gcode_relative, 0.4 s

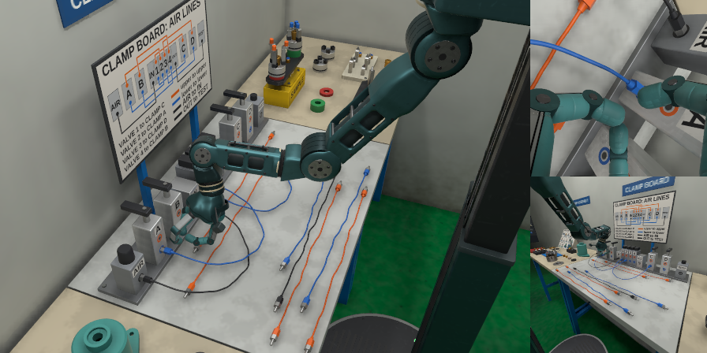R 543 239 70, 37 45 -81, 87 12 47, 22, tips 0 -4 128, 24 14 135, -23 13 136. Base. Camera 29 923 973, 31 -71 -64, -92 -40 0

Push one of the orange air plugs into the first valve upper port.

G91 G1 X-8.9 Y-22.4 Z3.7 A-3.4 B-6.0 C14.7 S30.5
M100 (thumb) 0.0 -7.7 3.6
M100 (index) -4.2 -2.6 0.6
M100 (middle) 4.1 -2.3 0.3
